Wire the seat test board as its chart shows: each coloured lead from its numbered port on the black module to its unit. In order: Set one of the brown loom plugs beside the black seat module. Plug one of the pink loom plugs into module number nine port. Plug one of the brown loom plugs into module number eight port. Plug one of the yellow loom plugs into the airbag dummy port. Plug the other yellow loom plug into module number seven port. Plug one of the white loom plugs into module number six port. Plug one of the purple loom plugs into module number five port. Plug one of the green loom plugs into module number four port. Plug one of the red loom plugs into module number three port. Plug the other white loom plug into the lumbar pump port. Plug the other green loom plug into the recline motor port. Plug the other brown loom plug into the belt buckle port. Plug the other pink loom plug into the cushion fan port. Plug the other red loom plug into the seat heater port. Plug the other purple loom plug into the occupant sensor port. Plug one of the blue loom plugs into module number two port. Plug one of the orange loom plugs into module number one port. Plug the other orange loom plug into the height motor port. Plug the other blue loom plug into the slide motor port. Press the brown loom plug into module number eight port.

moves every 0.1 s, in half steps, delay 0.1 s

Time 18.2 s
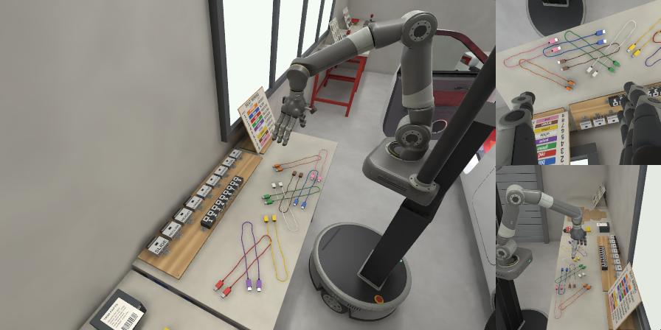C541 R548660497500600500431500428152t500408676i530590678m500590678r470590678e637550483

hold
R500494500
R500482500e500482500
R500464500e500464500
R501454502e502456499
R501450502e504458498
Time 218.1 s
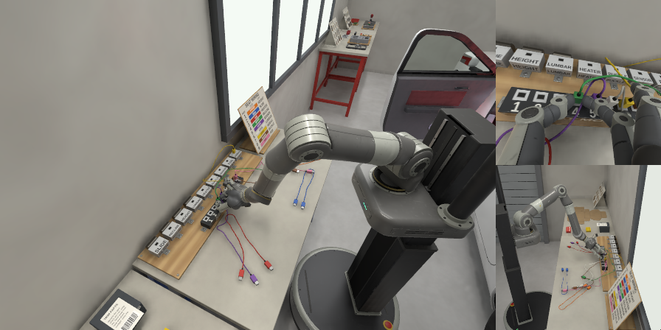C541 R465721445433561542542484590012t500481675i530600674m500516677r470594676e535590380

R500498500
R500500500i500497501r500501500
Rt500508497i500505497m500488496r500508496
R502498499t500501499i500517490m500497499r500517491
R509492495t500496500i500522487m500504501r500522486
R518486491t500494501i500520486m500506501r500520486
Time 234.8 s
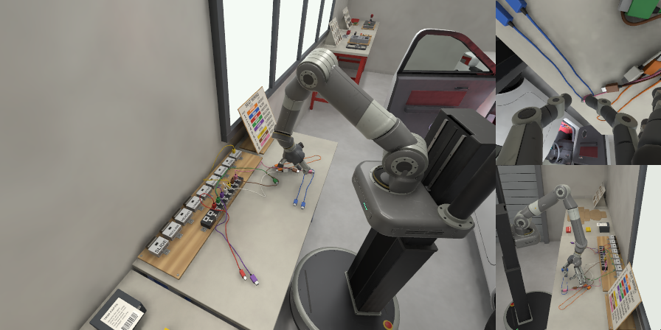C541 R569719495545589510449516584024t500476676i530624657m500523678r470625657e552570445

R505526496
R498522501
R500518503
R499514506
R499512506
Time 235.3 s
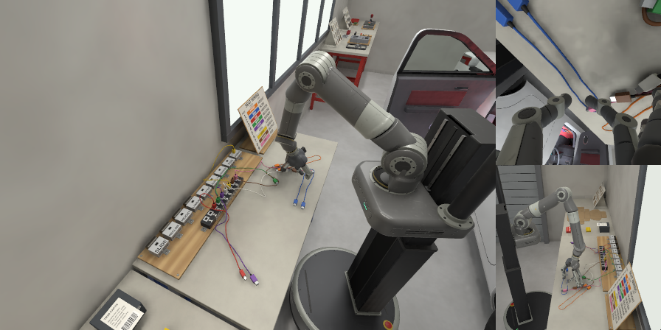C541 R571725493544589507449519584024t500476676i530624657m500523678r470625657e551573449

R498510504
R500508503
hold
R500502500
R502502493i500500501
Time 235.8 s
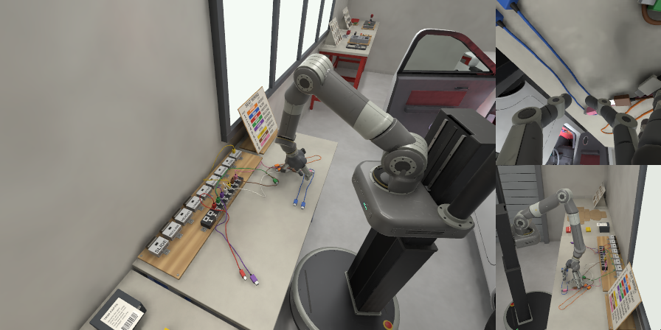C541 R571727494544589507449519584024t500476676i530625656m500523678r470625657e550576450

R506502485
R511500473i500498503
R515498465
R515500462i500498502
R515502462i500497503
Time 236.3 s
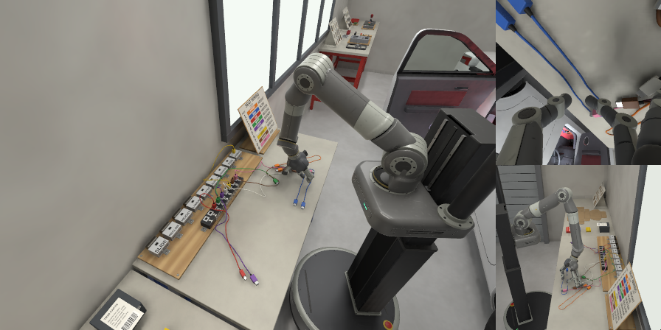C541 R573727489544590507449518584024t500476676i530626656m500523678r470625657e550574447

R513502469i500497503
R510500477i500497503
R506500488
R500496497
R493472503500500497500i500497503
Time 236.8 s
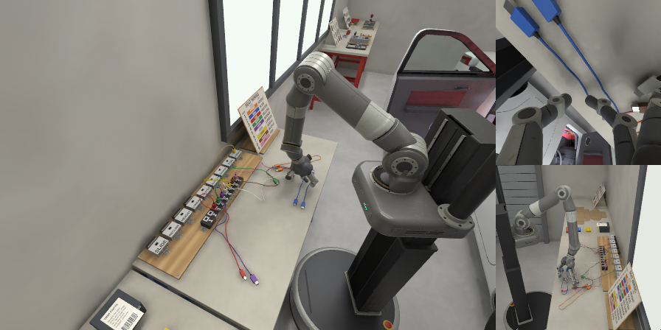C541 R576727482544590507449518584024t500476676i530625657m500523678r470625657e549572443

R483448514506502495500i500497502
R458458531514504491500i500501498
R435482550520506489500i500503497e465530466
R423500560523506487500e452556472
R424508562523506487500
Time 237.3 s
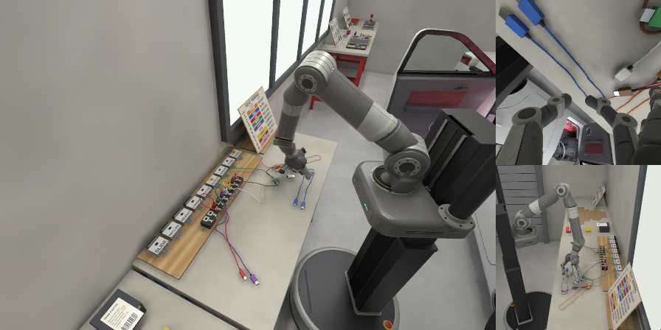C541 R568719489549586514453512587024t500476676i530622658m500523678r470625657e547571436

R435510553521504488500
R444508543518502491500
R460506530513502494500
R477504519509502498500
R490502510504500499500
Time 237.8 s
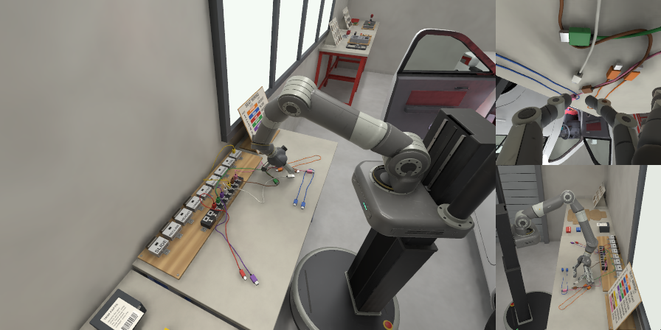C541 R551721502558578526458502591024t500476676i530625657m500523678r470625657e536587432

R497500503
hold
hold
hold
R502512496
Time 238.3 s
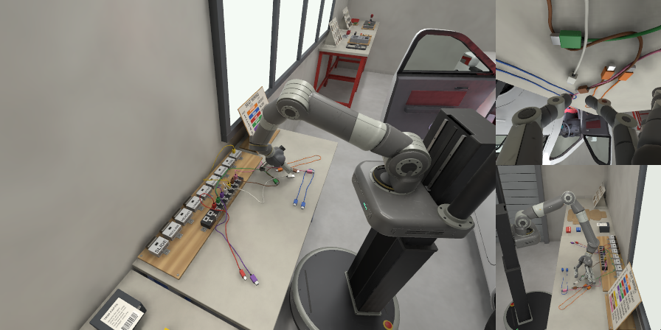C541 R550721503558577527458500591024t500476676i530625657m500523678r470625657e535589431

R504524492500502500500
R504534489500504500500
R505538491500506500500
R505536493
R502530496
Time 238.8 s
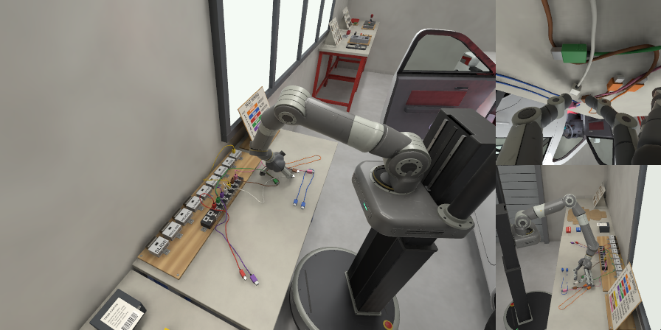C541 R551729501559577525461500592024t500476676i530625657m500523678r470625657e534594432

R499522498
R500514500
R501508502
hold
hold
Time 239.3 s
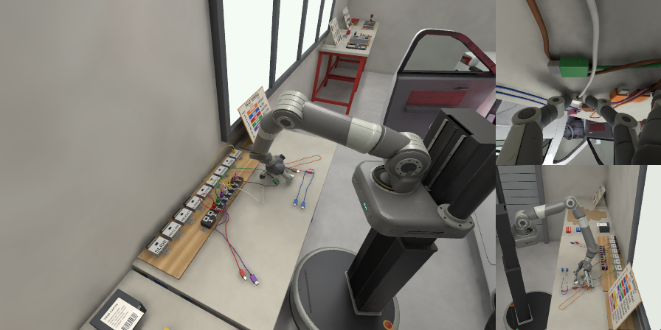C541 R551733501559577525461500592024t500476676i530625657m500523678r470625657e533598433

Rt500504500m500495500
Rt500505500m500494500
hold
Rt500505500m500494500
R500502500t500502499m500496498
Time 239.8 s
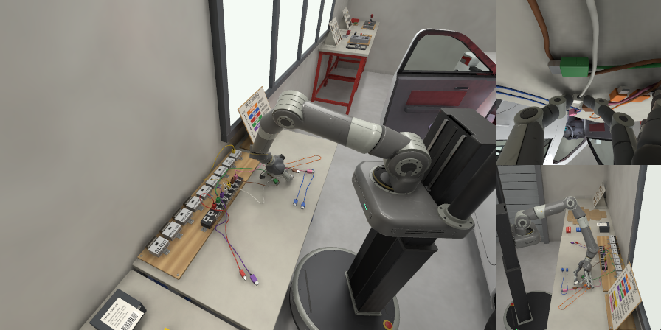C541 R551733501559577525461500592017t500478676i530625657m500518679r470625657e533598433

Rt500507497i500496504m500489495r500495504
Rt500512495i500493506m500482492r500493506
Rt500514494m500480491r500493506
Ri500492506m500481492r500492506
Rt500513495i500492506r500492506
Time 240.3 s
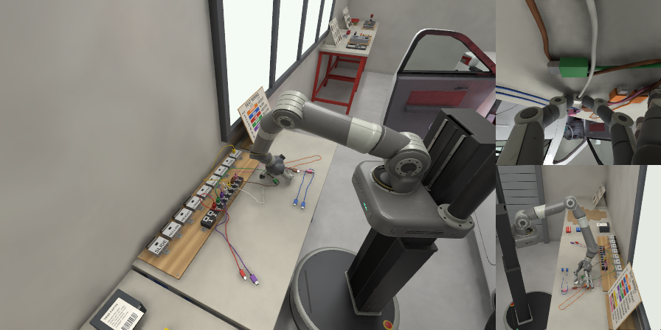C541 R551733501559577525461500592013t500480675i530621660m500516677r470618662e533598433

Rr500492506
Ri500492506r500492505
Rr500492505
Rr500492505
Ri500492506r500492505
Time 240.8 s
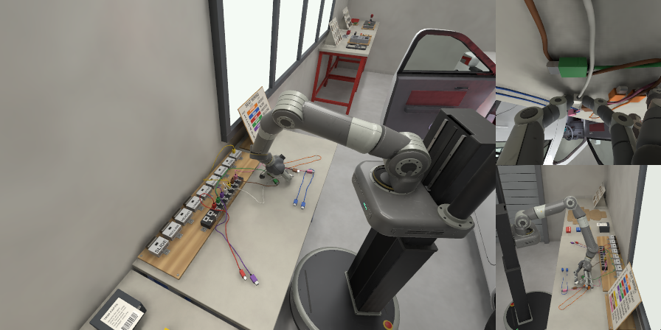C541 R550733501558577526461499592013t500480675i530618662m500516677r470606671e533598433

Rr500492504
hold
hold
R507482497i500492506r500497501
R511458494497502497500
